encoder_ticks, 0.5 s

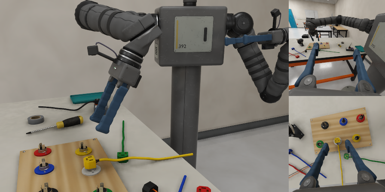R joints 100 38 -108 74 -141 109 75, 669 -400 147, 13 -45 -88, -96 -28 0, 60. L joints 12 23 15 141 -101 99 -62, 328 103 323, 8 -99 -7, -99 -7 -11, 124. Camera 1303 -350 389, -96 10 -27, 10 99 -1
3181,2480,815,2887,444,3285,2901,60,2185,2305,2214,3656,898,3180,1346,124

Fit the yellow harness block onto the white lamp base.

done
